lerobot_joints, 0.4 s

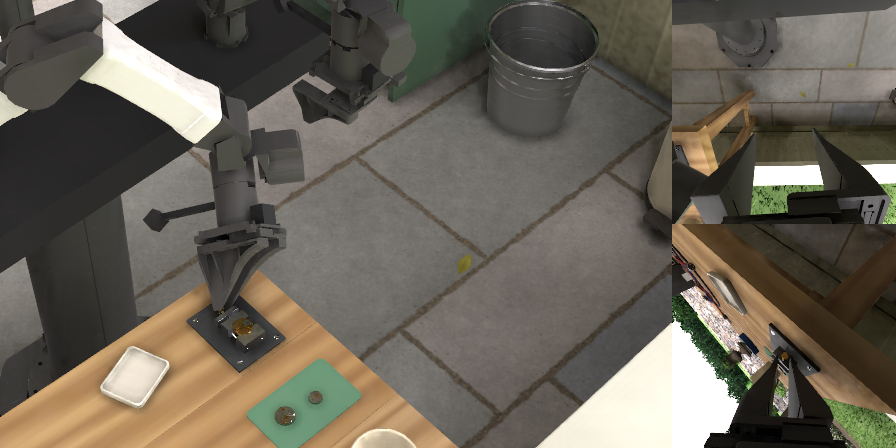R joints 51 50 83 43 148 34, 424 -53 22, 69 -50 -53, 4 75 -66, 15. L joints 10 9 106 63 91 12, 326 245 122, 2 1 -100, -3 100 1, 75. Camera 1106 -651 1195, -43 51 -75, 73 68 5
{"right_j1.pos": 51.4, "right_j2.pos": 49.7, "right_j3.pos": 82.8, "right_j4.pos": 43.3, "right_j5.pos": 147.9, "right_j6.pos": 34.5, "right_grip.pos": 20, "left_j1.pos": 10.4, "left_j2.pos": 9.4, "left_j3.pos": 106.5, "left_j4.pos": 63.0, "left_j5.pos": 91.1, "left_j6.pos": 12.4, "left_grip.pos": 100}

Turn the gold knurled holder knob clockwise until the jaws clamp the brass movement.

{"right_j1.pos": 51.4, "right_j2.pos": 49.8, "right_j3.pos": 82.6, "right_j4.pos": 43.4, "right_j5.pos": 147.8, "right_j6.pos": 34.5, "right_grip.pos": 9, "left_j1.pos": 10.4, "left_j2.pos": 9.4, "left_j3.pos": 106.5, "left_j4.pos": 63.0, "left_j5.pos": 91.1, "left_j6.pos": 12.4, "left_grip.pos": 100}
